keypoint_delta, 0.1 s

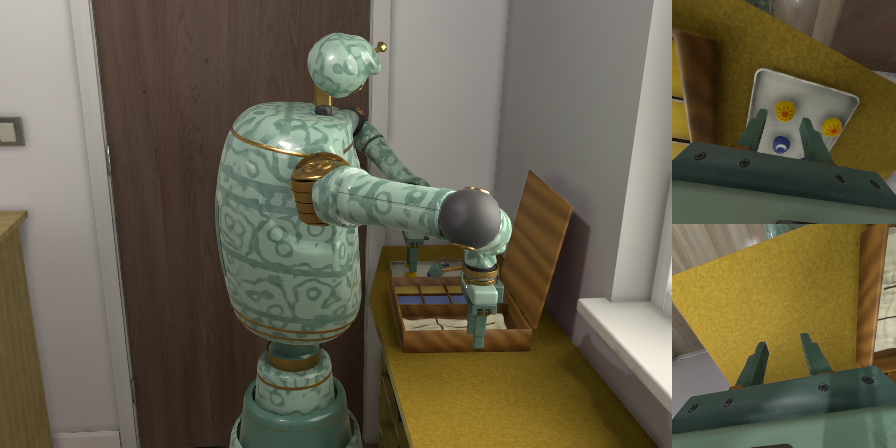R 278 670 1250, 0 100 1, -2 -1 100, 46. L 214 760 1835, 0 100 0, -3 0 100, 46. Base. Camera 808, 0 33 94, 100 0 0

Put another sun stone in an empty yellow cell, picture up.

R500500500 L497515501500500500500500500 B500500500
